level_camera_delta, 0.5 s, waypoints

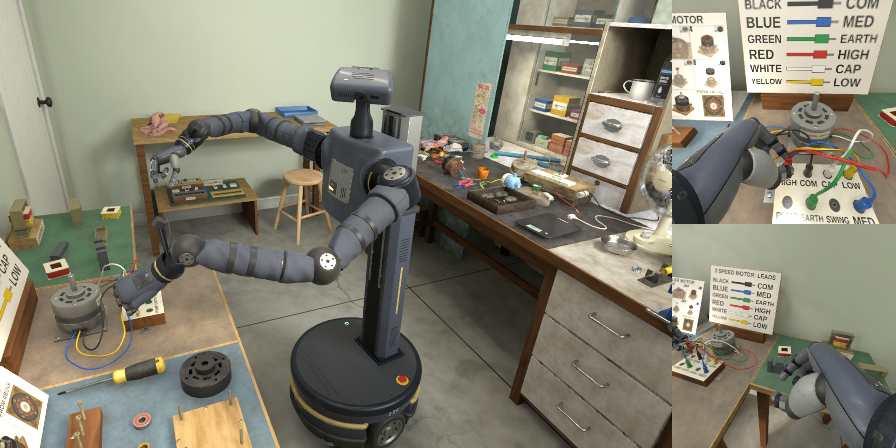R -513 508 1289, 7 82 -57, -91 -18 -37, 8, tips 15 30 124, 15 63 125, 6 43 74, -10 40 66, -22 39 59. L -470 641 870, -41 82 41, 72 2 70, 1, tips 13 -36 125, 16 -57 126, 6 -45 62, -10 -43 56, -22 -42 51. Base. Camera 722, 2 43 90, 100 -4 0

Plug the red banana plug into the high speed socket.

R500500500t501500500i500500500m500500500r500501500l500500500 L498511500505500496499t503488496i502513496m500500500r500500501l500500500 B500500500
